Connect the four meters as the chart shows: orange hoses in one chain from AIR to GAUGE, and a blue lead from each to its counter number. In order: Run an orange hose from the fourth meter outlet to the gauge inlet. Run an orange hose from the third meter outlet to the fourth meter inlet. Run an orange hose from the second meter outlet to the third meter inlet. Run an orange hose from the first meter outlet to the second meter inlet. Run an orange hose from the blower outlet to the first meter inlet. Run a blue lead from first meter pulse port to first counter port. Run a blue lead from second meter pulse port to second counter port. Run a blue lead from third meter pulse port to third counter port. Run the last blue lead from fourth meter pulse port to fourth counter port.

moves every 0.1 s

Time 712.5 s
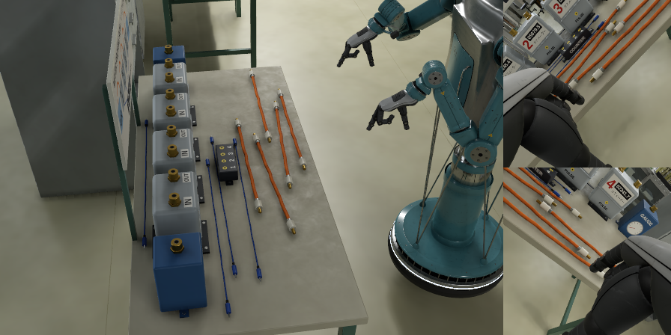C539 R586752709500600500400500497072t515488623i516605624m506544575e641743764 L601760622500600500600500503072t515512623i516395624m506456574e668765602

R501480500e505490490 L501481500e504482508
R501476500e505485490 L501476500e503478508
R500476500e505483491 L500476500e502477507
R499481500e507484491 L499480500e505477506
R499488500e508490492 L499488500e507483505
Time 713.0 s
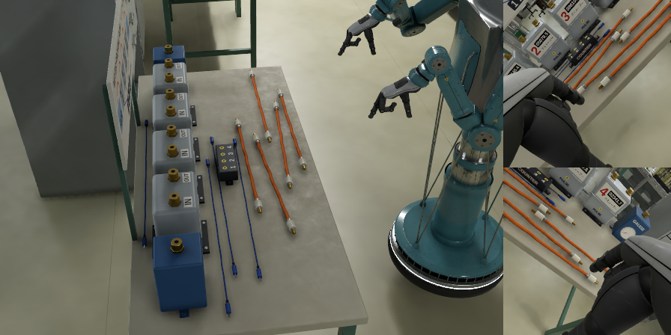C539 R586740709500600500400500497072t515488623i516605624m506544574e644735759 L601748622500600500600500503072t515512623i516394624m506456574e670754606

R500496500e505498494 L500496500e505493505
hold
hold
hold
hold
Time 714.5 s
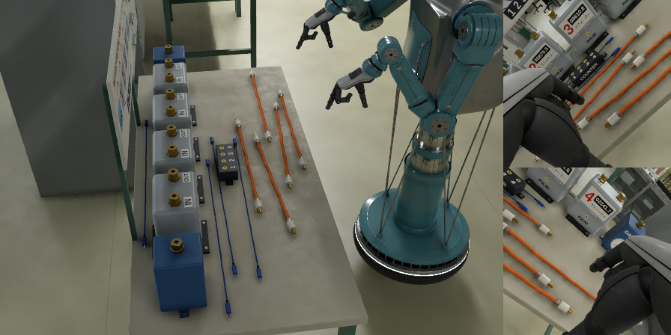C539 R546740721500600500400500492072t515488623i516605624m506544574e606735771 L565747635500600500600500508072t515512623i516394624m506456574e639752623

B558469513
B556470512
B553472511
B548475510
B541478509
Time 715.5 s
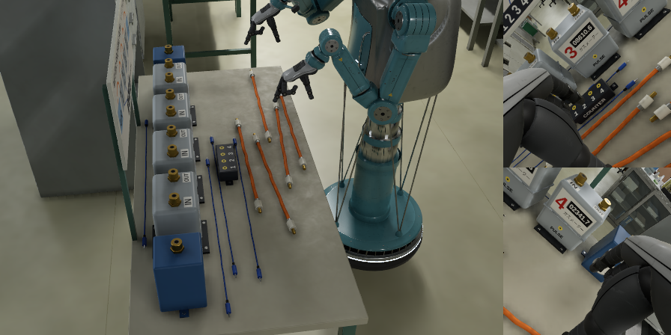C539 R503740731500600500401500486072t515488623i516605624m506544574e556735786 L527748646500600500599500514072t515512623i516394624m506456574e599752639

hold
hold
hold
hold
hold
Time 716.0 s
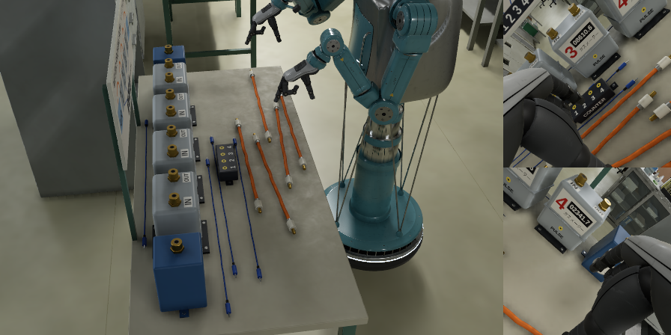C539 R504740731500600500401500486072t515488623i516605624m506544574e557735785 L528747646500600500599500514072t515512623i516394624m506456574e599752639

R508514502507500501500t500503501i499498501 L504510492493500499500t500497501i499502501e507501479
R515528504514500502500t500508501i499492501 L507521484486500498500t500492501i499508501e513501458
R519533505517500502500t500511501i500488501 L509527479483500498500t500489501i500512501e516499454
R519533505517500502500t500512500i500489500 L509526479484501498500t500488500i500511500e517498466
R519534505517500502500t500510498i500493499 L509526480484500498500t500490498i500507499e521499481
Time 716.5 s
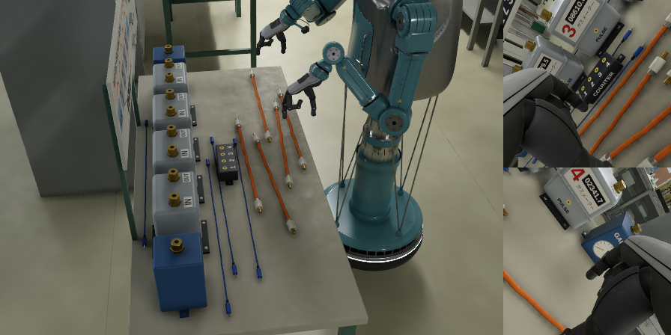C539 R512754734496597525401500486052t515500624i515591626m506544574e562737787 L532758636503597475599500514052t515500624i515409626m506456574e606752623

R519535505517501502500t500511492i500492491 L509526480483500498500t500489492i500508491e522499489
R518535505516501502500t500513483i500488483 L509528481484500498500t500487483i500512483
R517536505515500502500i501489483 L508530482485501498500t500490485i501511484
R514539504512500501500t500509489i501491490 L507533485487500498500t500491489i501509490
R511541503509500501500t499502499i500499500 L505536488490500499500t499498499i500501500
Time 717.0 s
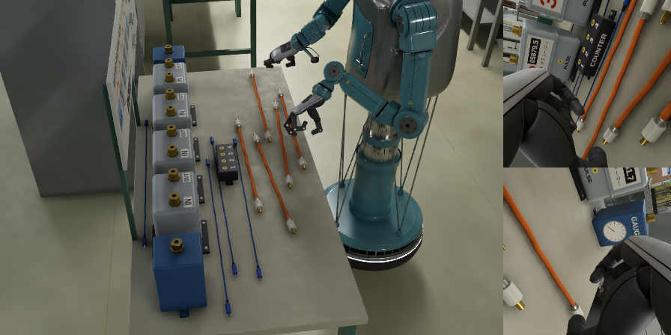C539 R520773738494587549401500487028t516517607i516575608m506544574e568740787 L536774626507586450599500514027t516483607i516425608m506456574e616750617

R507544502507500501500t501511497i501491497m500500497 L503541492494500499500t500491499i501507498m500500497
R505543501t501502499i501497499m500499500e508505497 L503541496496501500500t501497499i501503499m500501500
R502527500501500500500t501505498m500500499e504502499 L502526498t501490496i502511495m500500498
R501510501t501512497i501492497m500500498 L501509500500500500500t501501499i500499500m500500501
R500501500t500498500i499500500m500500501 L500501500t500499499i500503499
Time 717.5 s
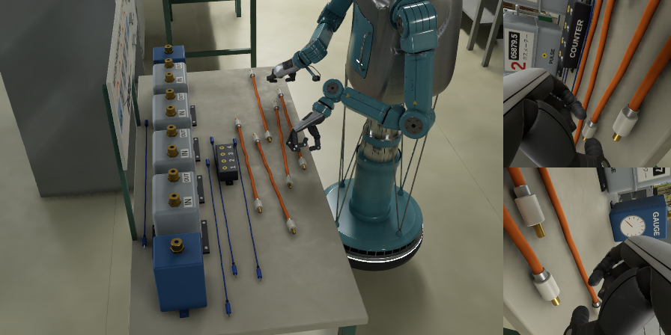C539 R522787738493584554401500487013t517527605i517568606m506544572e572743785 L537787624507584446599500513017t517476606i517431607m506456573e621750616

Rt500503499i500495498m500500499 Lt500503501i499495502
R499502500t500493501i499506502m500500502 L499503500t500500501i500502501m500500501
R499517498500499500500 L499517500t500499500i500501500
R498532496500498500500t500496501 L498532499t501494499i501507498m500500498
R499533496 L499534499t500499500i500501500m500500501
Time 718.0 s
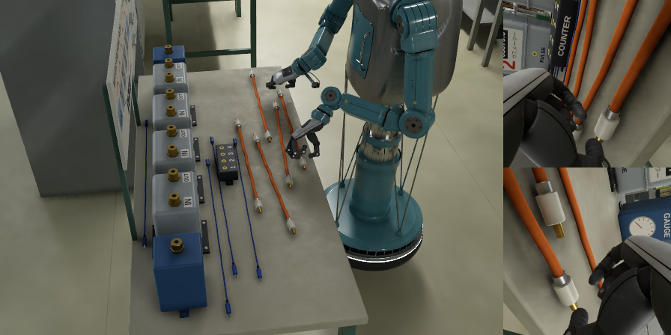C539 R521796737492584554401500486021t517522606i517573608m506543574e574744784 L537796624508584446599500513014t517474606i517433607m506456573e621750617

R499525497 L499526500t501494498i501505498m500500499e498500500
R499514499 L500514501t500501500i499498501m500500501
R500505500 Li500498501
Lt500502501
Rt500503500i500497500 Lt500499501i500502501
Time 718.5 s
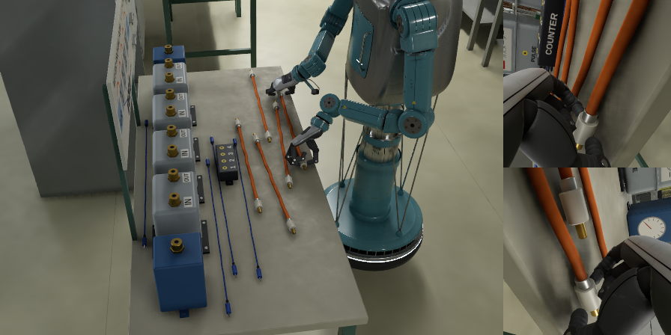C539 R521801737492584554401500485022t517521606i517573608m506543574e575745782 L537801624507584446599500513015t517474606i517432608m506456574e620750617

Rt501505500i501495500 Lt500496501i500505500
Lt500496500
Ri500495500 Lt501496500i501505500
Ri500495500 Li501505500
Rt500501500i501495500 Lt500500499i500503498
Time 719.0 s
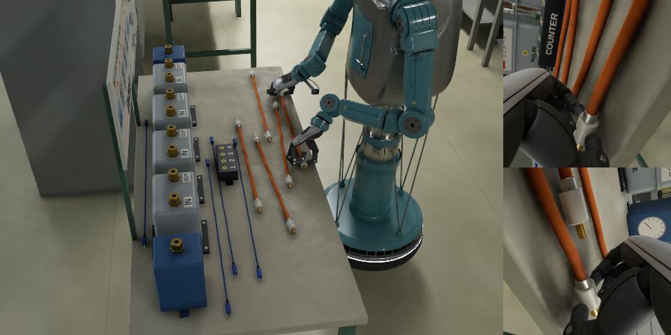C539 R521801737492584554401500485013t518527606i517565608m506543574e575744782 L537801624507584446599500513008t518470607i518437609m506456574e620750617

Rt500502500i501495500 Lt500494496i501508495m500500498
Rt500503500i501495500 Lt501487493i502512492m500500497
Rt500504500i500495500 Lt501486493i502512493m500500497
Rt500502499i500498499 Lt502485494i503514493m500500497
Rt500507496i501493495m500500498 Li503515493m500500497
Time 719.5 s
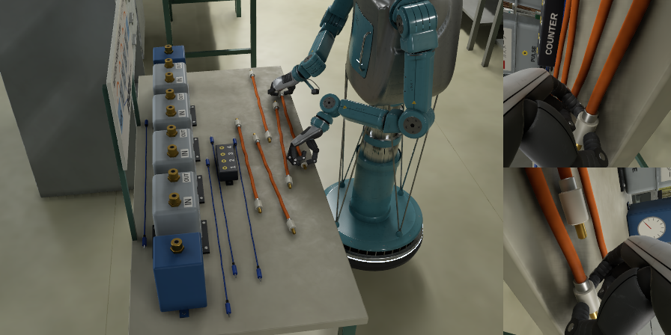C539 R521801737492584554401500485009t517529607i518562608m506543574e575744782 L537801624507584446599500513006t518469605i519438607m506456570e620750617

Rt501513494i502487492m500500497 Lm500500497
Rt502514494i503486492m500500497 Lm500500497
Rt502515494i503484492m500500497
Rm500500497 Lm500500497
Rt501515493m500500497
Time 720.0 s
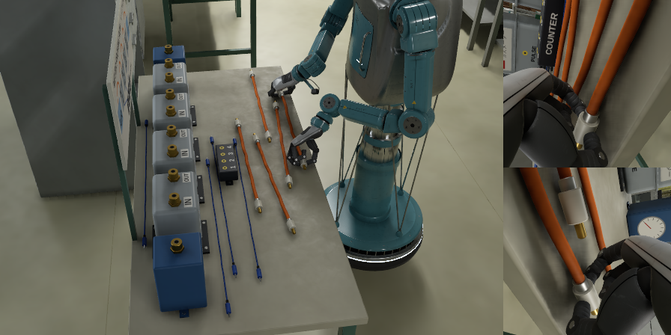C539 R521801737492584554401500485006t517531606i522561608m506544569e575744782 L537801624507584446599500513006t518468606i520438608m506456566e620750617

Rm500500497 L500500500m500500497
hold
Rt503514493m500500497
R500500500t503515493i498484490m500500497 L500498500501500501500i502516491m500499499
R499488500494500502500t504515492i499483489m500500497 L499486501506500504500t502485492i502517490
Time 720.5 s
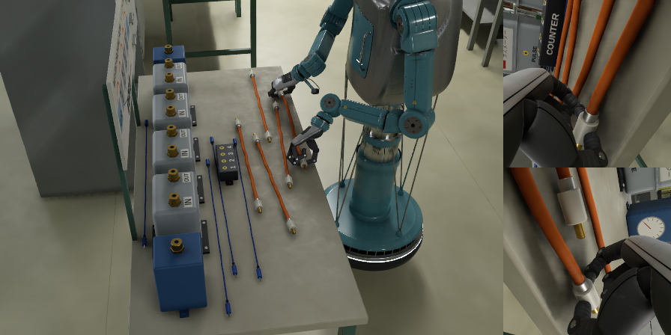C539 R521800737492585553401500485006t517532606i523561608m506544565e575744782 L537801624506585448599501513006t518468606i518438608m506456563e620750617

R498473501487500505500i499482489m500501498e502490523 L498473502511499508500
R497464503483500506500 L496465504514499510500
R495464504483501506500t502516491i503483489m500501499 L495464507515499510500
R492465504483502506500 L492464509515498510500
R491465504483503505500 L490465512515497510500
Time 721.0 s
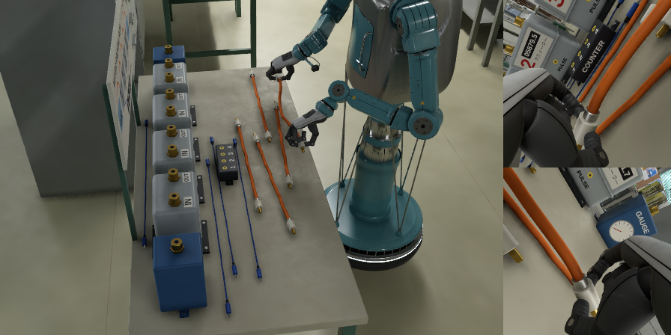C539 R518783738483595525402485490007t519531606i521561608m506545563e577738796 L533783628491595471597515518006t518468606i518438608m506455563e626748612

R489466505483503505500 L488466515515497510500e497501502
R487467505483503506500 L486467516516497509500
R485468505483504506500e499482521 L484468518516496509500
R484469505483504505500 L483469520515496509500
R483471505483504505500 L481470522515496509500
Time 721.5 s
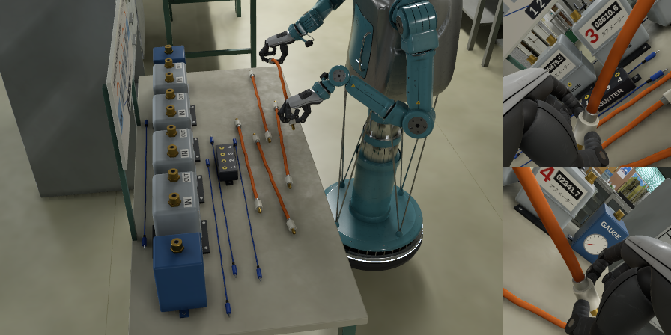C539 R510766739475597496403475502007t519531606i521561608m506545563e577729807 L524766639476597497592524530006t519468606i518438608m506455563e622750617

R483473504483505504500i500482489 L479471522515495509500
R481475503483506504500 L478472523515494509500e477504512
R480477502483506504500 L477474525515494508500e472502504
R479479501483506504500 L476476526515494508500e468500499
R478481500483506503500 L475477527516494508500e465498497
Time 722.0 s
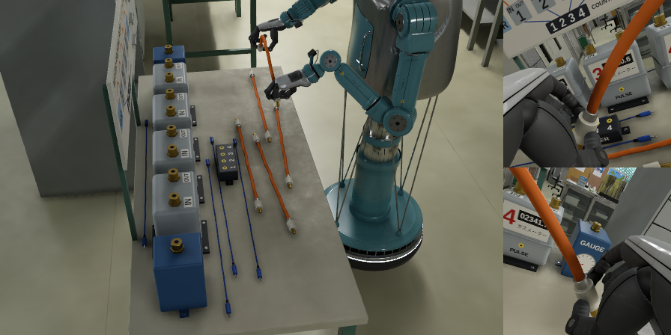C539 R500753739467589470406473521007t519531606i520561608m506545563e577724811 L512751653460589520584527547006t519468606i518438608m506455563e609752622

R477482498483507503500 L475478527516494507500e463495496
R477484496483507503500 L474481528516494506500e462493498
R477487494483507502500 L472483528516493506500e462492500
R477489492483507501500 L472485528516492506500e463491502
R476491490484508501500 L472487527516492506500e466490505
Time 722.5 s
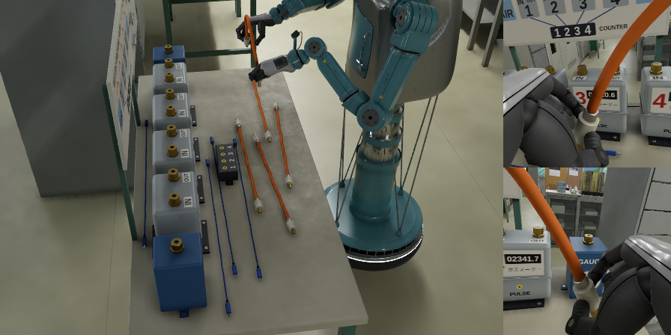C539 R487745735460576448411480541007t519531606i520561608m506545563e574728807 L496742668446576538574520564006t519468606i518438608m506455563e589748622

R476493488484508501500 L471489525516493505500e470490509
R476495486484508500500 L471492524516493504500e472489511
R476497485484508500500 L471495523516492504500e477491515
R475500483484508500500 L471499521516492504500e482493520
R477502482484508499500 L473501519516492503500e483492517
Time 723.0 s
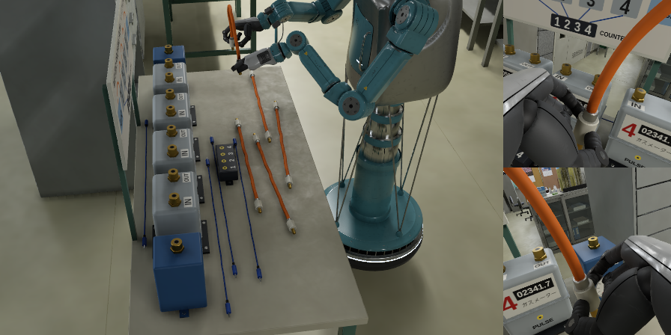C539 R474743726452558435418495557007t519531606i520561608m506545563e569737793 L480738680435558549563505578006t519468606i518438608m506455563e575743629

R485502487489506499500 L482501511511495502500e488493509
Le495497502
L500500500
hold
Lt500485493
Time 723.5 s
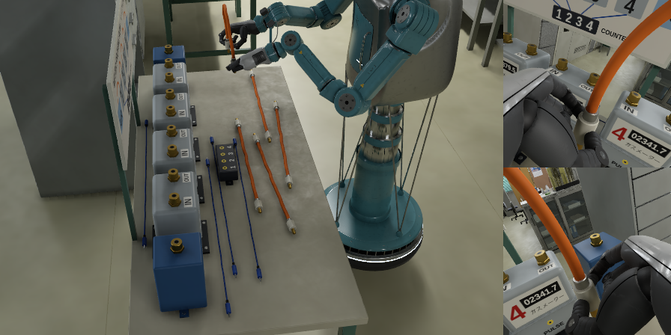C539 R471743724449554433420500560007t519531606i520561608m506545563e568740787 L477738682433554550560500580006t519468606i518438608m506455563e572742631

hold
hold
B502498500
B509491500
B519480499
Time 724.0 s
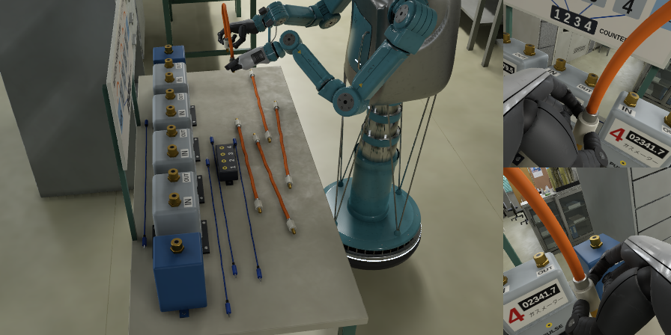C539 R470743725449554433420499560007t519531606i520561608m506545563e566740788 L476738683433554551560500580006t518468606i518438608m506455563e571742632

B529470499
B536463499
B539459499
B539458499
B537461499
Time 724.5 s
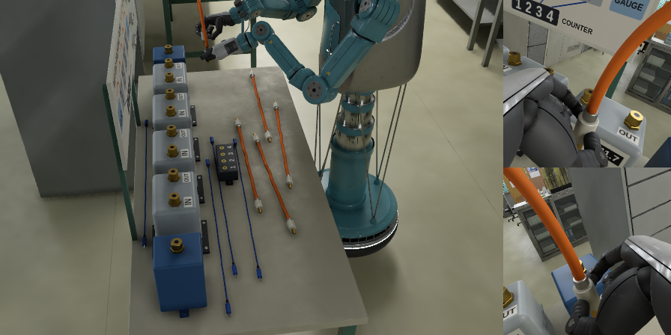C539 R446743745449554433420500561007t519531606i520561608m506545563e545740805 L452739703433554551561500580006t518468606i518438608m506455563e549742649

B531468499
B522477499
Rt503516492 B512488499
hold
hold
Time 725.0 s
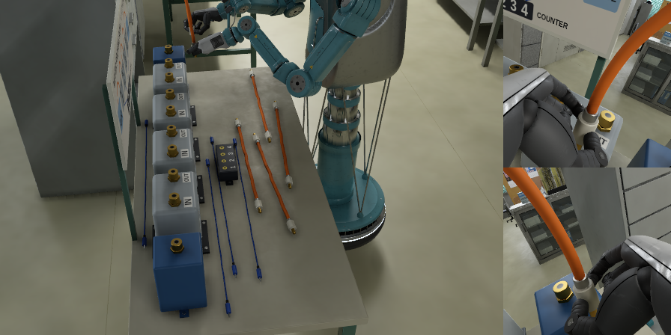C539 R436743753449554433421500561007t520531607i520561608m506545563e534740815 L442738711433554551561500579006t518468606i518438608m506455563e537742659

hold
hold
hold
hold
hold
R480499493501500503500 L478499501500500502500
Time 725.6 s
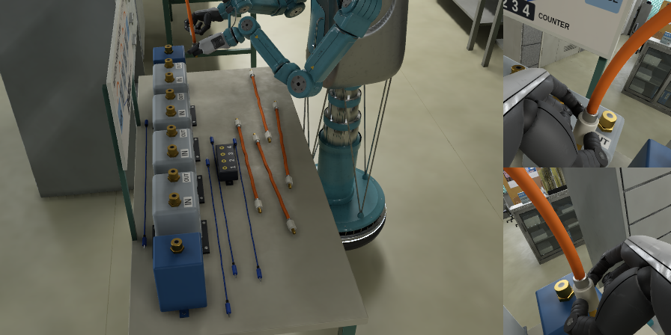C539 R437743752449554433421500561007t520531607i520561608m506545563e534740814 L442738710433554551561500579006t518468606i518438608m506455563e537742658

R460499487502500505500 L457498502499500503500
R453501484502500505500 L451499502499500503500e473481511
R459502486502500504500 L458501502500500503500e476481509
R469505490 L468504502i504517489e479482504
R477508493501500502500 L476508501500500501500e483484500
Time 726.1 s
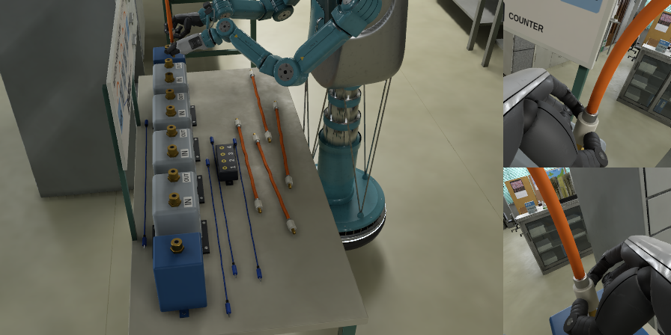C539 R417744745445553435421492560007t520531607i520561608m506545563e521738802 L421739711431551551561504579006t518468606i518438608m506455563e525733663

R487509496 L487509500
R496507498 L496507500
R501506500 L500506500
R501507501 L500506500
hold
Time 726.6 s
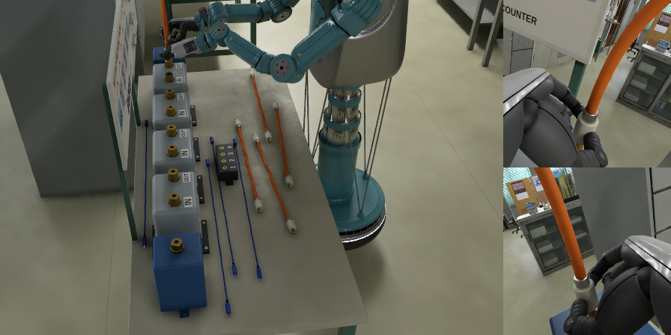C539 R414748744445552435421491560007t521531607i520561608m506545563e520739800 L418742711430551551561504579006t518468606i518438608m506455563e523731663

L501503501
R500502500t499516492i502482488
hold
hold
hold
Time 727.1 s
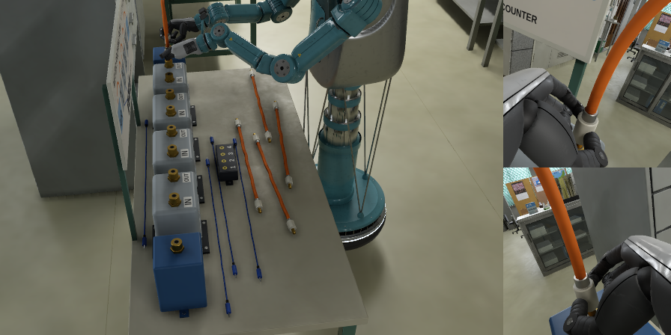C539 R413748744445552435421491560007t521531607i519561608m506545563e520739799 L418743711430551551561504579006t518468606i518438608m506455563e523731663

R500503500t500518491i503480487 L500503501t501483492i504520487e498498498
R500504500t500520489i504479485 L500504501t501481491i505521486e497497497
R500508500 L500507501e498498496
R501511500 L501511500t501481490e499499496
R502515500 L501514500t502481490i505521485
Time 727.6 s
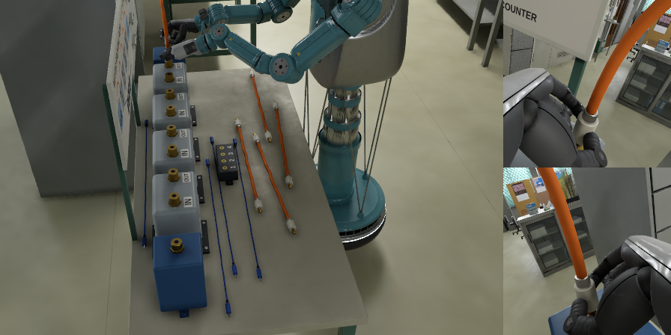C539 R413749744444552435421491560007t521531607i518561608m506545563e520739799 L418744711430551551561504579006t517468606i518438608m506455563e522730662

R502514500 L501513500
R503517500 L502515499
R503520500 L502518499
R504522501t499521488i505479487 L503520499t501480490i504520488
R504524501500501497500e505504500 L503522499
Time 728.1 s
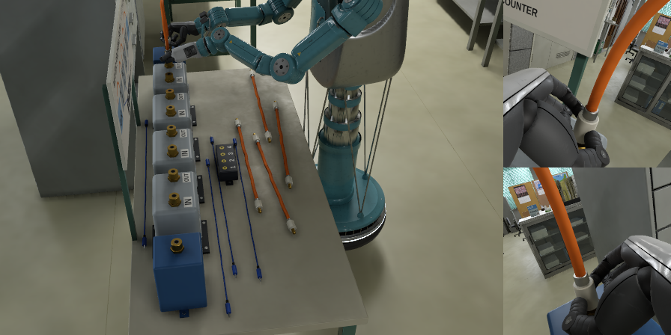C539 R413752744444551435421490560007t522531606i518561608m506545563e521740798 L417746711430550551561505579006t520468605i518438607m506455563e523730662

R504521501
L503518499
hold
hold
R503515501 L502514500
R502511501 L501510500
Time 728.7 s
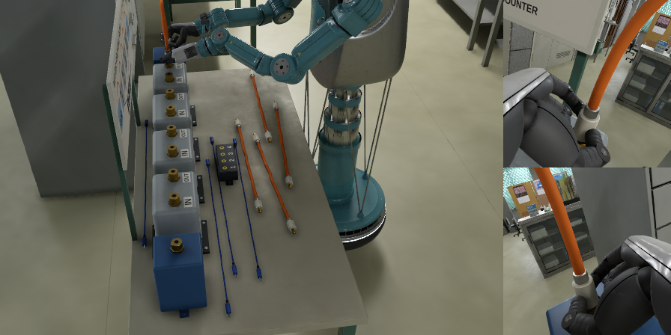C539 R413752744444551435421490560006t523532605i518562608m506545563e521740798 L418747711430550551561505579005t521467605i519437607m506455563e523731662

R501507500 L501506501
R500503499 L500503502
R500499499 L500500503
R499496499 L500497503
R499496499
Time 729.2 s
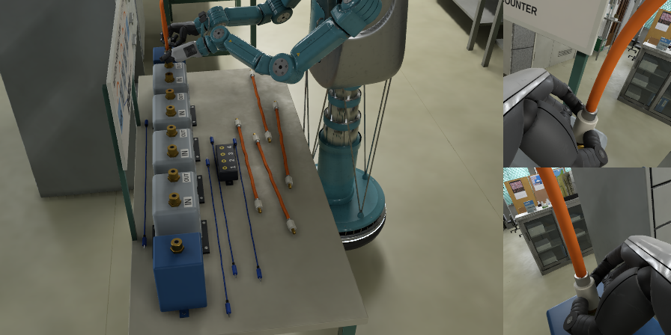C539 R413752744445553435421492561006t521532606i518562608m506545563e521739799 L417746712431551550561504579005t518467605i519438608m506455563e522730662

hold
L500498502
hold
Rt501515493i504483490 Lt502486493i503517491
R500499500t500505498i501493498 L500499502t501495498i501506498
Rt500499500i500500501 L500500502t500501500i501500500
Rt500499500i500501500 Lt500501500i501499500
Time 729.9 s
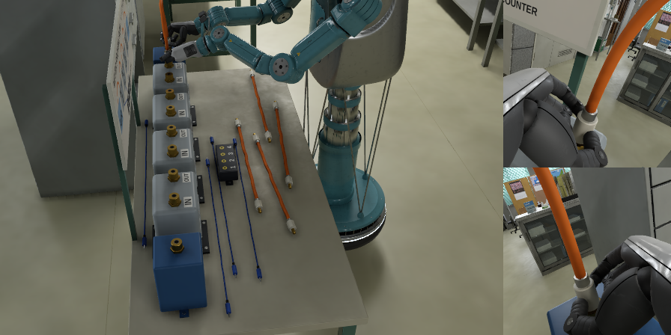C539 R413751744444552435421492561008t520531606i517563610m506545563e521739798 L417746712430551550561504579007t518468605i518436608m506455563e523730662

Rt500500499i500499499 L500500502t500500499i500501500
R505499503t500500499i500499499 L506498500t500501500i500501499
R512496508t500496500i500503499 L514496497t500504500i500498499e506506488
R523492514t498489500i499509498m500499505 L526492493t499510502i499492498m500501505e512510481
R532490517t497490500i499511497m500499506 L535489491i499493497m500500506e517514478
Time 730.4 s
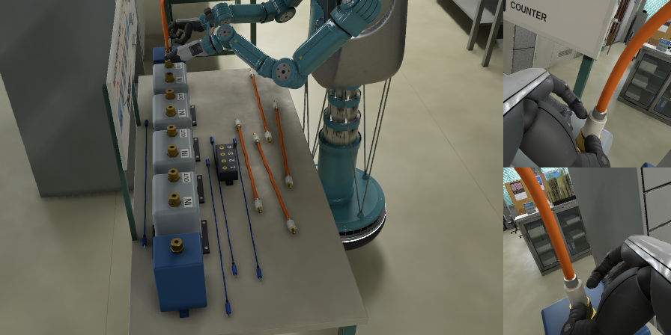C539 R420749748444552435421491561018t519524606i517569608m506544565e524740803 L425743710430551551561504579017t517474606i518429608m506456565e525733658

R533493513t497495500i499507499m500500506 L536492495i498494498m500500506e518514484
R530499508i500501500m500500506 L531499500i499499500m500500506e517512490
R528501504m500500505 L529501503m500501505e516511494
R527501503m500500504 L528500503t500501499i500502501m500501504e514510495
R517501502m500500502 L518500502m500500502
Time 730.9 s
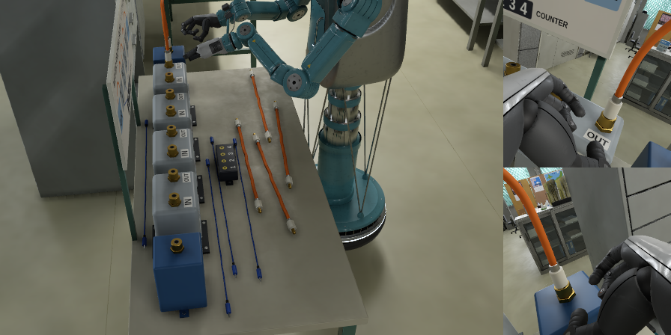C539 R434747751444552435421491561022t517521606i517573607m506544573e536743811 L440742710430551551561504579022t517478607i517427607m506457573e534739653

R506501501
hold
hold
hold
hold
